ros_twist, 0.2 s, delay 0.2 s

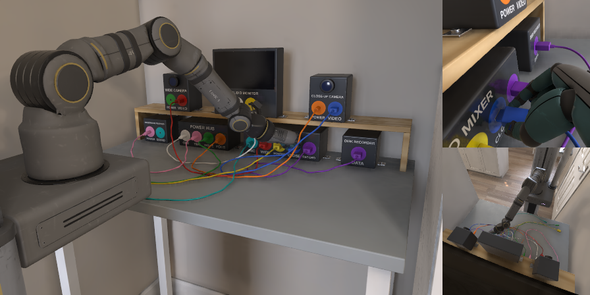R 683 -223 47, 78 3 -63, 1 -100 -4, 5, tips 4 29 103, 13 54 105, 6 38 53. Base. Camera -370 -559 363, 84 46 -28, 48 -88 -3

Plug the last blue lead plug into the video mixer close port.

twist: {linear: {x: 0.002, y: -0.001, z: -0.001}, angular: {x: 0.00, y: 0.00, z: 0.00}}
gripper: {position: 0.000}
thumb: {thumb_x: 0.000, thumb_y: 0.000, thumb_z: 0.000}
index: {index_x: 0.000, index_y: 0.000, index_z: 0.000}
middle: {middle_x: 0.000, middle_y: 0.000, middle_z: 0.000}
cmd_vel: {linear: {x: 0.000, y: 0.000}, angular: {z: 0.00}}
